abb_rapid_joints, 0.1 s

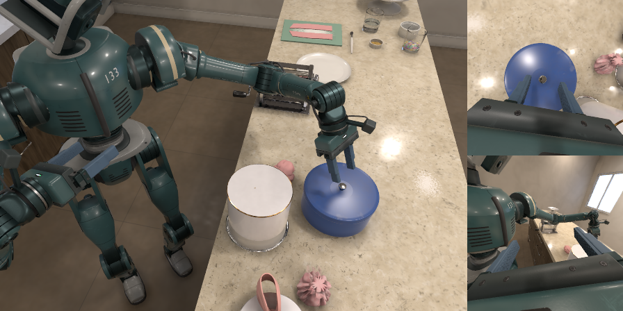R joints 47 22 -15 110 -52 87 -57, 337 -55 1273, -45 89 -7, 81 44 39, 110. L joints 46 60 -22 89 -122 92 20, 541 476 1074, 44 8 -90, 19 -98 1, 55. Torso joints 455. Camera 884 -72 1779, -57 36 -74, 54 84 -1
T_ROB_R: MoveAbsJ [47.5,21.6,-14.7,109.6,-52.5,87.1,-56.7], vmax, fine, tool0;
T_ROB_R: g_MoveTo 110.0;
T_ROB_L: MoveAbsJ [46.4,60.1,-21.7,89.3,-122.4,91.7,19.9], vmax, fine, tool0;
T_ROB_L: g_MoveTo 54.8;
Set_torso [455.1];

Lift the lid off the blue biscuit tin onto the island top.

T_ROB_L: MoveAbsJ [46.0,60.0,-21.8,89.0,-122.6,91.1,19.8], vmax, fine, tool0;
